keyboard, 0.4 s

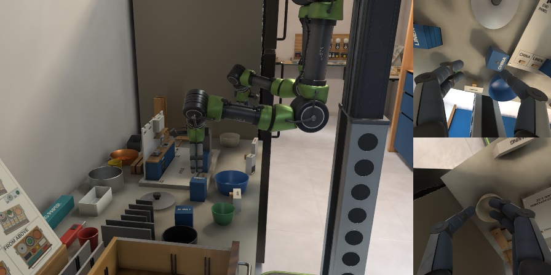R 178 489 1749, 0 100 0, -54 0 -84, 23, tips 0 -21 146, 12 20 147, -12 20 147. L -37 482 1147, 0 100 1, -3 -1 100, 65, tips 0 41 145, 12 -41 147, -12 -41 146. Base. Camera 640, 0 32 95, 100 0 0

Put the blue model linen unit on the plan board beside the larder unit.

L> a21 f20 s100 e1
